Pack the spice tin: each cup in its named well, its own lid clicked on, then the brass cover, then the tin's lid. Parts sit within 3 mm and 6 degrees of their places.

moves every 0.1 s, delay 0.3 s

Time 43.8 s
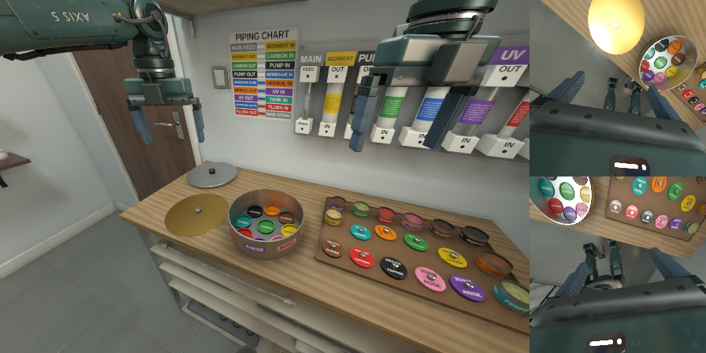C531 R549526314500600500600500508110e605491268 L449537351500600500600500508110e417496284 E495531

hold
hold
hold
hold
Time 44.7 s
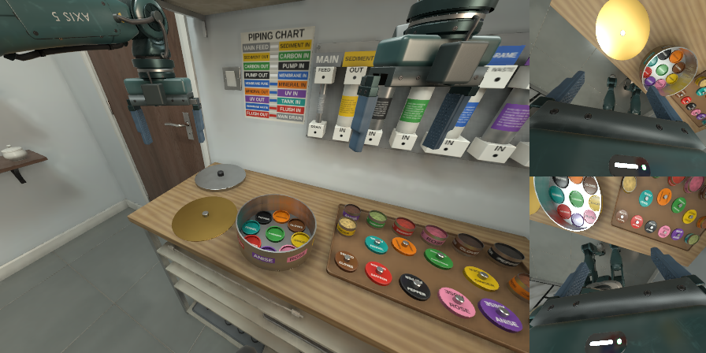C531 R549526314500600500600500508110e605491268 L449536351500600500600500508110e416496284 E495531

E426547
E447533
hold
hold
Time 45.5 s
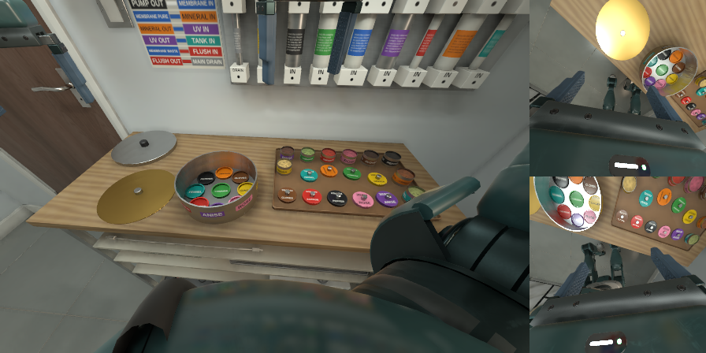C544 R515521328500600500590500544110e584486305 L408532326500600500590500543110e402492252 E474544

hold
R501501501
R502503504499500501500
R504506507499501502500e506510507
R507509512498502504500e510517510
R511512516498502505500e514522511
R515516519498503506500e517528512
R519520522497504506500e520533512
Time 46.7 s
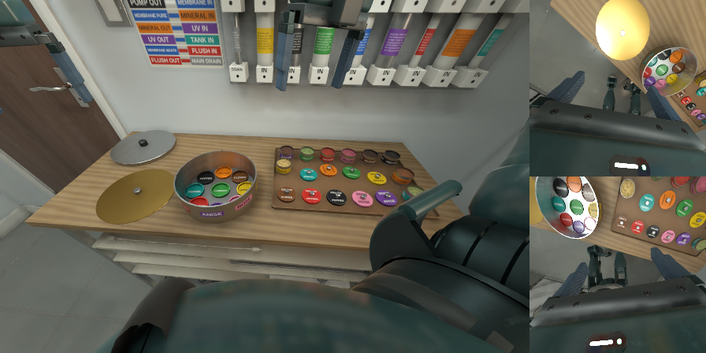C544 R522529337490599495591511539110e592500312 L408532326500600500590500544110e402492252 E474544

R547539522498515504500e530545485
R553540518498517503500e529542478
R558542512498519501500
R563542506498519498500
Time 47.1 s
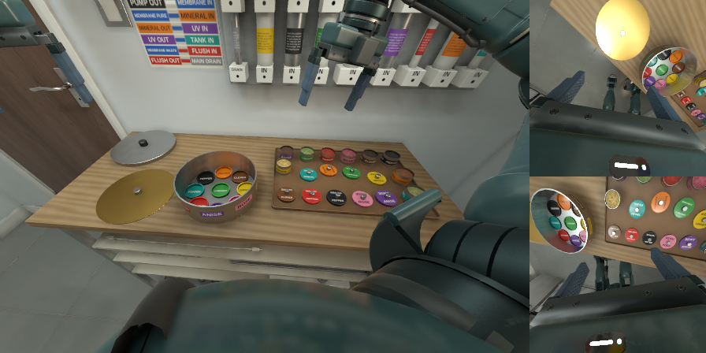C544 R536543348479598494595521523110e604520312 L408532326500600500590500544110e402492252 E474544

R565538499499519496500
R567535493499520494500e521522458 Le499500500
R566530487499520493500e518513457
R564525482498518492500e514509459
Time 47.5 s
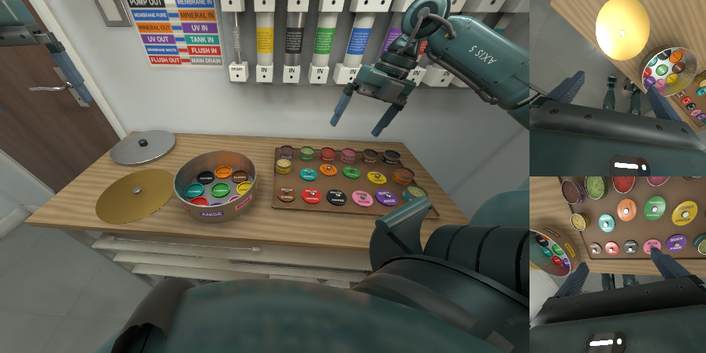C544 R561561354476597497597524496110e616536300 L408531326500600500590500544110e402491252 E474544

R559519479498516491500e511505461
R552514479499514491500e508500465
R543509480499512492500
R534505483499509493500
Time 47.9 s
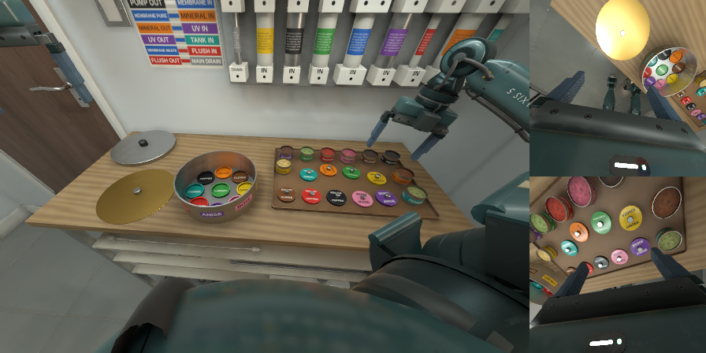C544 R590575348485599501594514468110e624544282 L408532326500600500590500544110e402492252 E474544

R525503487499507495500
R514502492499504497500
R506501496
R501500499
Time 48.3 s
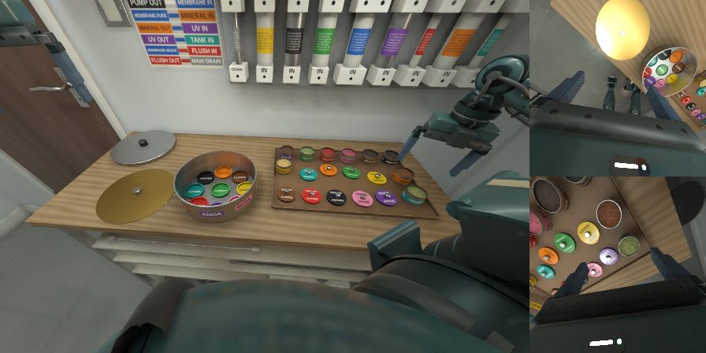C544 R609579340497600501587503451110e626544269 L408532326500600500590500544110e402492252 E474544

hold
hold
R499505500500500500460e500496499
R498511499500500500460e501492494
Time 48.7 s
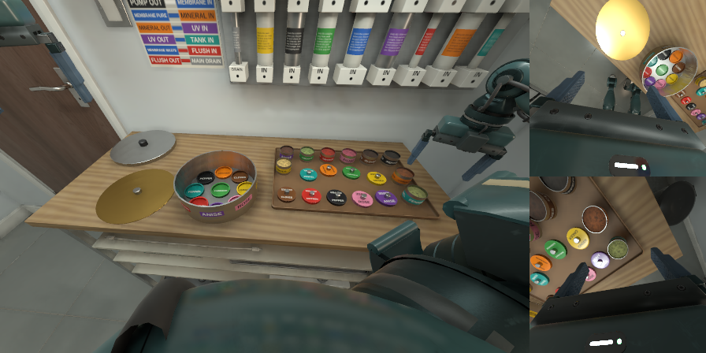C544 R613579337500600500586500448110e627544266 L408532326500600500590500544110e402492252 E474544

R497520497500500499460e501491492
R496526496500500499466
R496524496
R497519497
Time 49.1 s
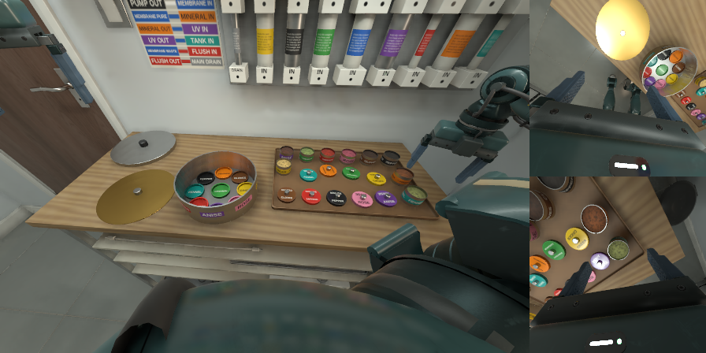C544 R613583337500600500586500448094e627542265 L408532326500600500590500544110e402492252 E474544

R499512498
R499507499
hold
hold
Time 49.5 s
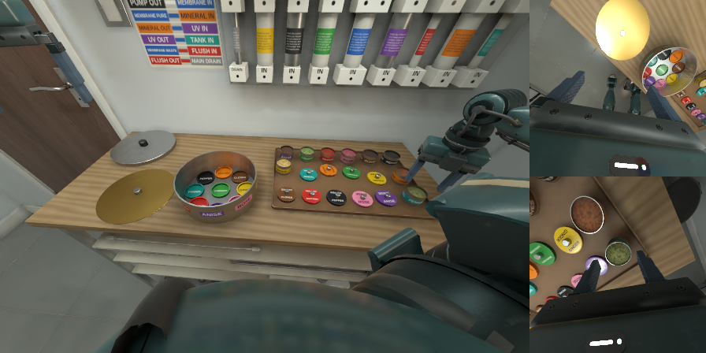C544 R611592335501600500586499448065e627541262 L408532326500600500590500544110e402492252 E474544

hold
R501507500
R501514500
R501521499
R500523499
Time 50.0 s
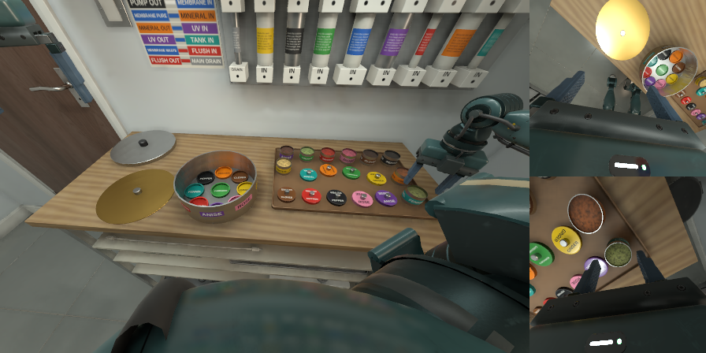C544 R611593335501600500586500448065e627541262 L408532326500600500590500544110e402492252 E474544

R500517500e500502500
R500509501e500503500
R500504501e500504499
R500501500e500501500
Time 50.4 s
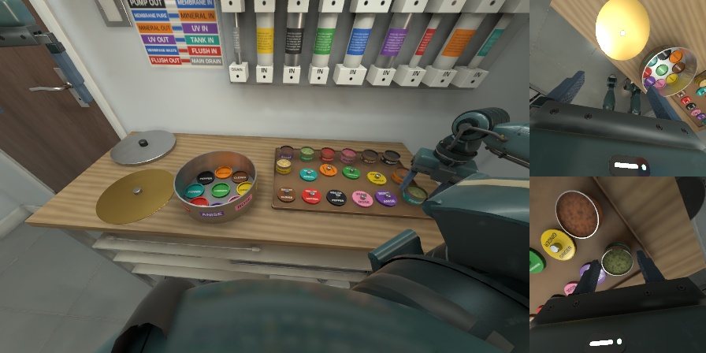C544 R612601335501600500586499448065e627541262 L408532326500600500590500544110e402492252 E474544

hold
R500500500500500500477
hold
hold
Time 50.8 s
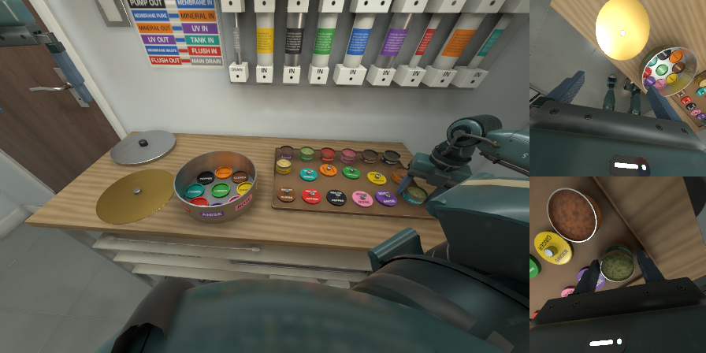C544 R612604335501600500586500448065e627542262 L408532326500600500590500543110e402492252 E474544

hold
hold
hold
hold
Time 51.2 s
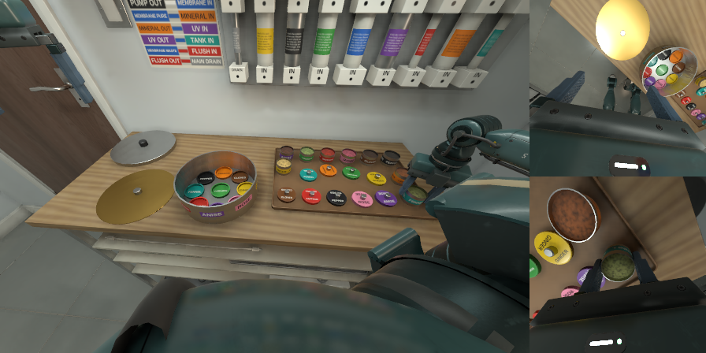C544 R612604335501600500586500448051e627542262 L408532326500600500590500544110e402492252 E474544

hold
R500492500500501500500 L499504494500498500460
R500482500500503500500 L498509486500494500460
R499467499500505500500 L496515474500490500460
R497456499500507500500e500499501 L496520464500486500460
R487454500500508500500e500501508 L495525458500483500460e478499459
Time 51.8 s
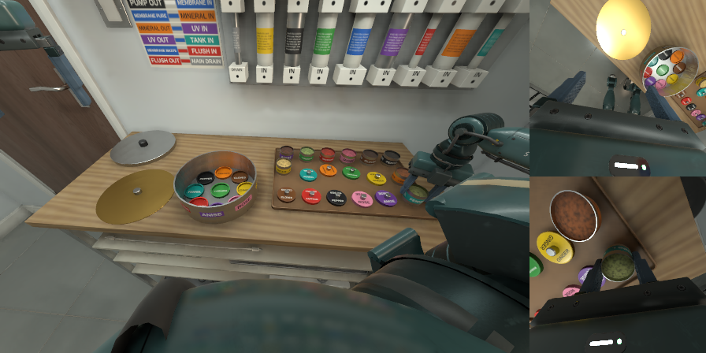C544 R612602335500600500585500447050e627542262 L408533324500600500589500546102e401492251 E474544

R475460501500508500500e500495513 L495528458500483499460e476505460
R462476502499508500500e499490517 L495531460499483499465e474514464
R451491502499508500500 L495534462499483500500e474522468
R447498502500508500500 L496537465499483500500e477524471
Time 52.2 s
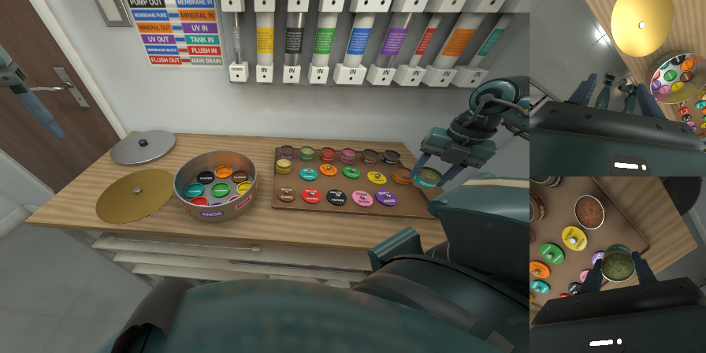C544 R608584335500600501579500439050e627541263 L406542309499600500577500564066e392491237 E474544

R447500502500508500500 L497540468499483500500e479527474
R447501502500508501500 L497542472500483500500e481529478
R446501502500508501500 L497543476500483500500e483530481
R446501502500508500500 L498538481500485500500e487527486
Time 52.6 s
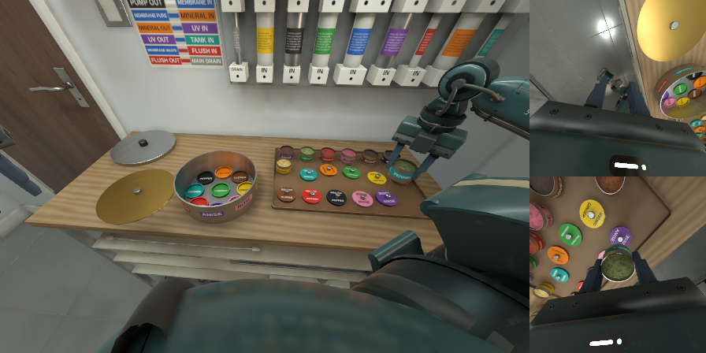C544 R587579336501600500571499430050e626539272 L403558293500600500558500581036e381499222 E474544

R446501502500508500500 L499531486499488499500
R448501502500508501500 L499519492500493499500
R447501502500508501500 L499509496500496500500
R447500502500508500500 L500503498
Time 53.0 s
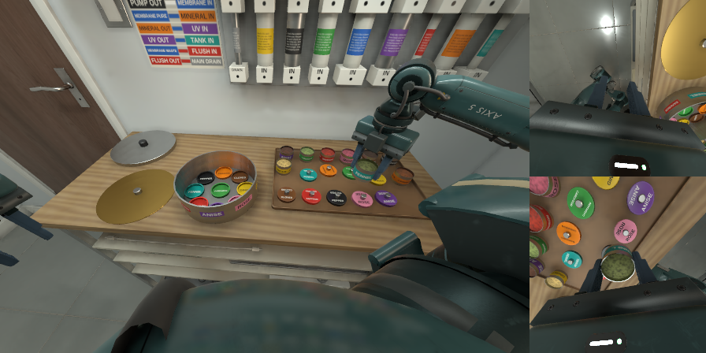C544 R563580337501600500562499422050e622538289 L402575283500600500537500593036e374512214 E474544

R447500503500508500500e465498543 L500501500e500500500
R447501503500509501500
R447500502501509501500
R447501502500508500500
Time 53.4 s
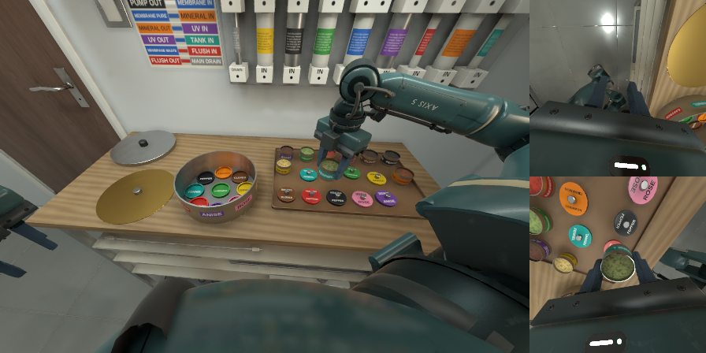C544 R540580338501600499553499415050e610539308 L402579281500600500532500595036e373515212 E474544

R446500502500508500500
R446500502500508501500
R447500502501508501500
R448501502501508500500e452495517
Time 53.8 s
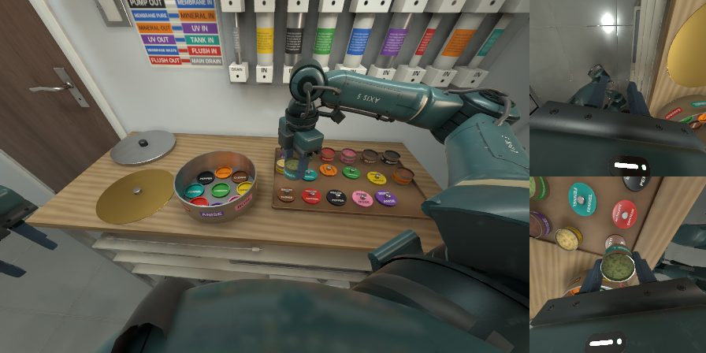C544 R517581339501600499541499409050e592538325 L402579282500600500532500595036e373515213 E474544

R447501502500508500500
R446500502500508501500
R447500502501507501500
R448501502501507501500
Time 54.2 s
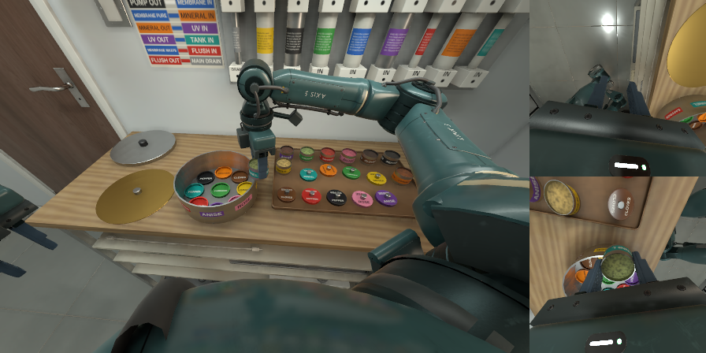C544 R494581340501600500530499405050e570537335 L402579282500600500533500595036e373514213 E474544

R447501502500508500500
R446500503500508500500
R448500502500508501500
R455500502501507501500
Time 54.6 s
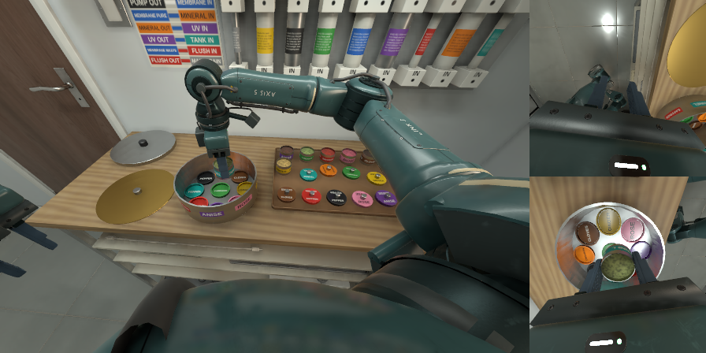C544 R470582340501600500519499402050e548536338 L402579282500600500533500595036e373514213 E474544

R464500502501505501500
R477500502500503501500
R488500502500502500500
hold
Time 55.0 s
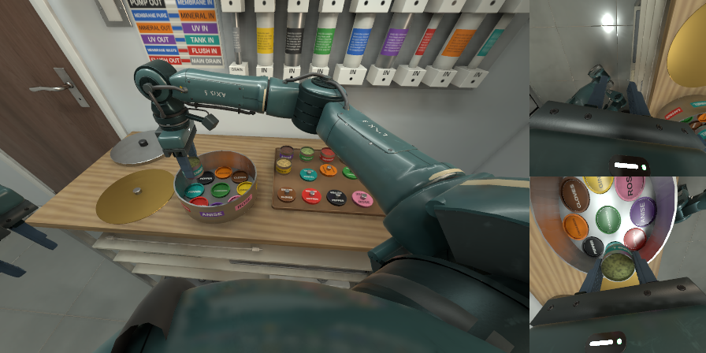C544 R449582341501600500507500400050e525535334 L402579282500600500533500595036e373514213 E474544

hold
hold
hold
hold
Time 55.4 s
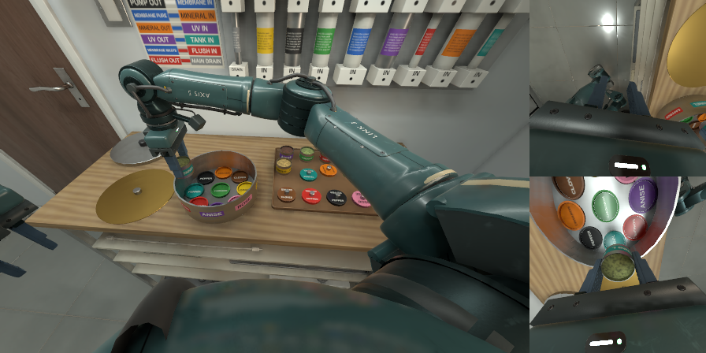C544 R445582342501600500505500400050e518535331 L402579282500600500533500595036e373514213 E474544

hold
R500504503
R500511506
R500524505
R500535503
R500537501
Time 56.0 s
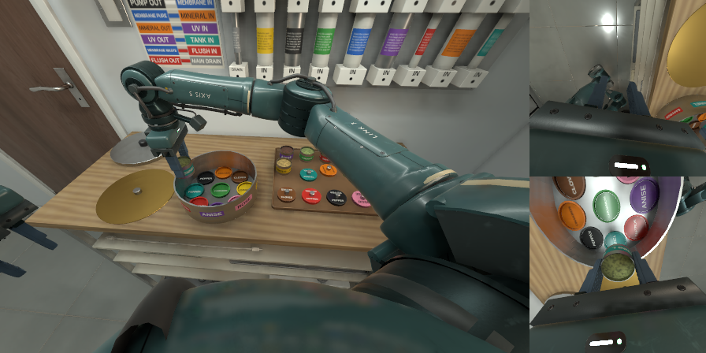C544 R445583343501600500505500400050e518535331 L402579282500600500533500595036e373515213 E474544

R500533500
R500525500
R500516500
R500510500
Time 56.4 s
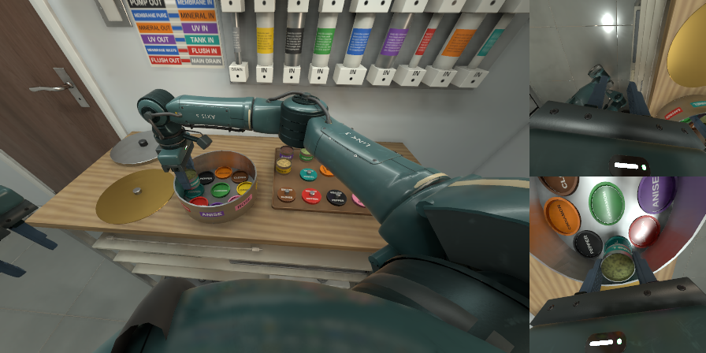C544 R445597344501600499505499400050e518541331 L402579282500600500533500595036e373515213 E474544

R500506500
hold
R500500500500500501510
R500500500500500500505
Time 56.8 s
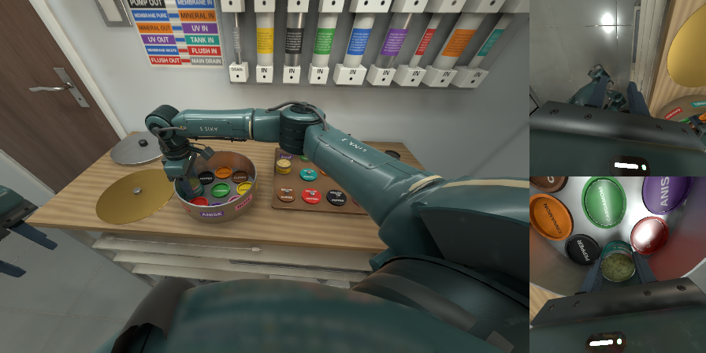C544 R445604344501600500505500400050e518546331 L402579282500600500532500595036e373515213 E474544

R500500500500500500500
hold
hold
hold
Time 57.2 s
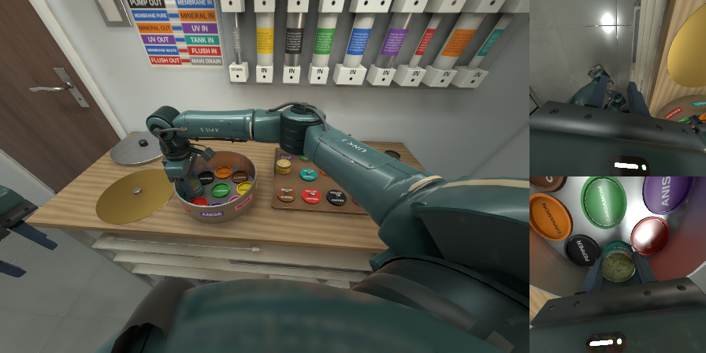C544 R445604344500600500505500400050e519546331 L402579282500600500533500595036e373515213 E474544

hold
hold
R500493500
R500483500
R500468500
